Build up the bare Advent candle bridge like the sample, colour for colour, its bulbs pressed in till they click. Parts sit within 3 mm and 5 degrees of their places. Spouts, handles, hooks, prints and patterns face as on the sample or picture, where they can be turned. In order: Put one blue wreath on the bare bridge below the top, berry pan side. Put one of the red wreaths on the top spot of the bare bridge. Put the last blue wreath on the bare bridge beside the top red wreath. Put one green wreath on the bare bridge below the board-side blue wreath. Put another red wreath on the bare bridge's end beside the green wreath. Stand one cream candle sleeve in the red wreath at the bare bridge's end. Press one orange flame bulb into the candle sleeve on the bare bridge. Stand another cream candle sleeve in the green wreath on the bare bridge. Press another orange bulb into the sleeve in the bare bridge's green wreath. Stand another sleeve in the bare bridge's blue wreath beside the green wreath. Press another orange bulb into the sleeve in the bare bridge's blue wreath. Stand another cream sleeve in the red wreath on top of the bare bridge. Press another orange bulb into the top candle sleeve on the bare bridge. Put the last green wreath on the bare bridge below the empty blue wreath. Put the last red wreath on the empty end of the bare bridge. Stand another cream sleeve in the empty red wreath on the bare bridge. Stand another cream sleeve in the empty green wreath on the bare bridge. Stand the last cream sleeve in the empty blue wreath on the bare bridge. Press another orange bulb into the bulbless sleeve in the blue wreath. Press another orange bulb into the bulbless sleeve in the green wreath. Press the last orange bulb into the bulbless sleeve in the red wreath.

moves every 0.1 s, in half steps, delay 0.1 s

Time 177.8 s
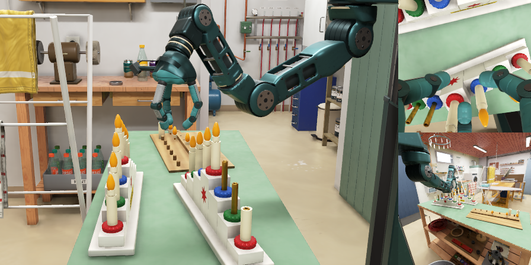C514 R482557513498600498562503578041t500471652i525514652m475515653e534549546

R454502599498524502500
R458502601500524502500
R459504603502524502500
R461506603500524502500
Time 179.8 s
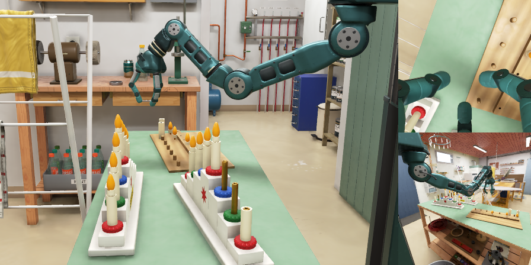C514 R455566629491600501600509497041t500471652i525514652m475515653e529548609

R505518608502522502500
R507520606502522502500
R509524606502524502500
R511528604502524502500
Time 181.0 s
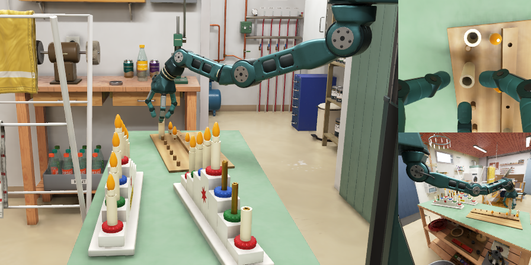C514 R460592675490599506593512464041t500471652i525514652m475515653e536543628

hold
hold
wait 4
R500510500t500504500i496498500m505497500
R500522500
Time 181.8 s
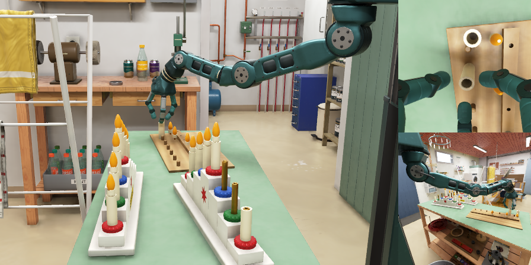C514 R460592676489599507593512464041t500472652i525514652m475515653e537544628

R502528500t500504500i496498500m505497499
R502526500t500504500i496498500m505497499
R500522500t500504500i496498500m505497500
R500518500t500504500i496498500
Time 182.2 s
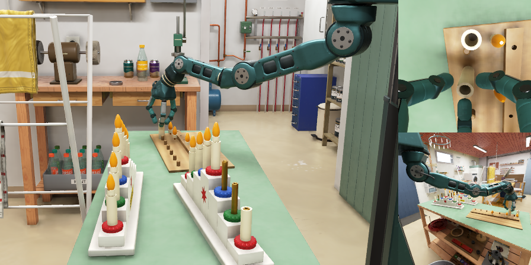C514 R460597676489599507593512464030t500477652i520512652m480511652e537545628

Rt500504500i496498500m504498500
Rt500504500i496498500m504497500
R500500500t500504500i496498500m504497500
R500498500500498500500t500504500i496497500m504497500
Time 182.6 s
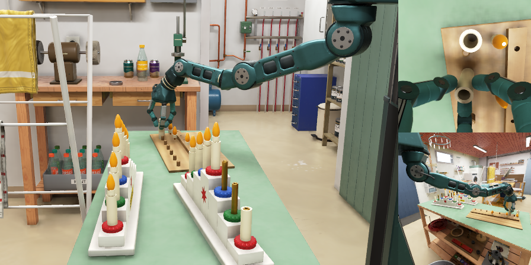C514 R460599676489599507593512464019t500482652i516509653m485509653e537545628

R500486500500492498500t500502499i496498498m504498498
R500470500500484498500t500507497i490494494m510494494
R498456498500474500500t500511494i484491490m516491490
R500450496500466500500t500512494m516491490
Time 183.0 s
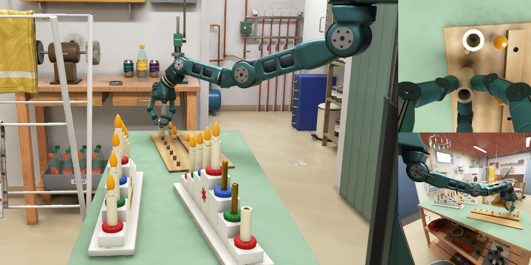C514 R460596676490599506595512470016t500483652i515508653m487508653e537543629

R498450492498464500500
R496452488498464500500t500510495i484491491
R496458480500462500500
R495460472500462498500
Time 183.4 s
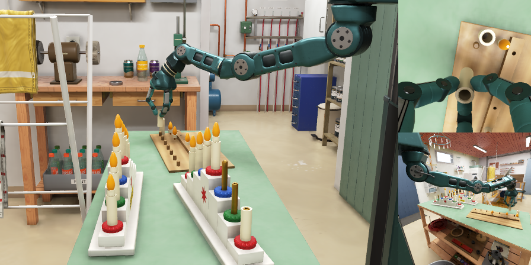C514 R460585673488599503599512498015t500484651i514508652m487507652e536536632

R493460462500462498500
R491462452498462498500
R489466440498464500500
R488466428500464500500
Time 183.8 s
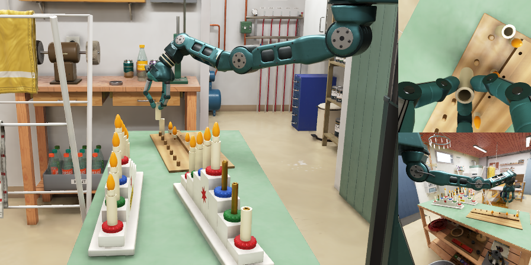C514 R458578666489599500597511523015t500484651i514508652m487507652e535532632

R486468414500462498500
R486470402500462498500
R489472394498466498500
R491476390498470498500
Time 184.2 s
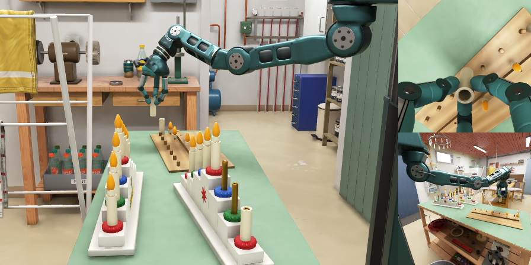C514 R455570646490599497585510551015t500484651i514508652m487507652e530535623

R493478390500472500500
R497482390500474500500
R501482388498476498500
R503482388498478498500
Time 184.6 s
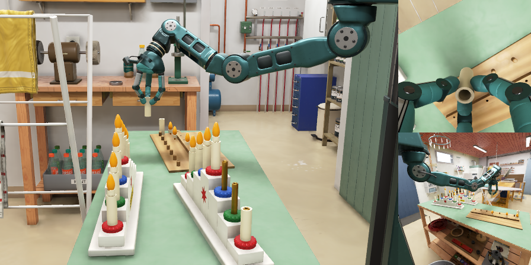C514 R454566625491599496575510566015t500484651i514508652m487507652e527538615

R505482388500478500500
R509484388500480500500
R513486388500482498500
R515486390500482498500
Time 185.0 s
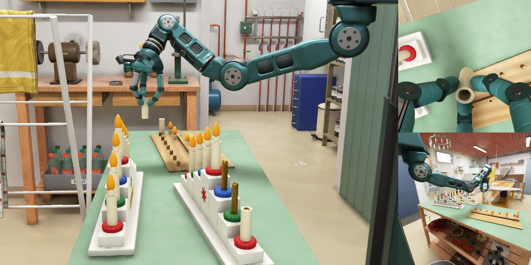C514 R455562601492600494563510577015t500484651i514508652m487507652e525542604

R519488390498482500500
R523488391498484500500
R525488391500486498500
R527488391500486498500
